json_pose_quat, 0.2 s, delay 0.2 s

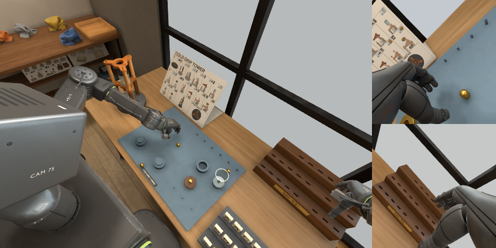R 519 -442 335, 0 0 -100, 100 0 0, 81, tips 13 -10 103, 18 89 104, 3 90 105, -11 90 102, -24 88 86. L 494 161 95, -1 0 -100, -99 14 1, 42, tips 13 -12 105, 18 -67 106, 3 -66 105, -11 -67 102, -23 -68 92. Base. Camera 141 -205 820, 48 39 -78, 66 -75 3
{"right": {"position": [0.519, -0.442, 0.335], "rotation": [0.001, -0.707, -0.707, 0.001], "gripper": 0.081, "thumb": [0.013, -0.010, 0.103], "index": [0.018, 0.089, 0.104], "middle": [0.003, 0.090, 0.105], "ring": [-0.011, 0.090, 0.102], "little": [-0.024, 0.088, 0.086]}, "left": {"position": [0.494, 0.161, 0.095], "rotation": [0.004, 0.656, -0.755, -0.005], "gripper": 0.042, "thumb": [0.013, -0.012, 0.105], "index": [0.018, -0.067, 0.106], "middle": [0.003, -0.066, 0.105], "ring": [-0.011, -0.067, 0.102], "little": [-0.023, -0.068, 0.092]}, "base": [0.000, 0.000, 0.000]}

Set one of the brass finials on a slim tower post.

{"right": {"position": [0.519, -0.443, 0.335]}, "left": {"position": [0.492, 0.129, 0.054], "rotation": [0.005, 0.635, -0.773, -0.002]}}
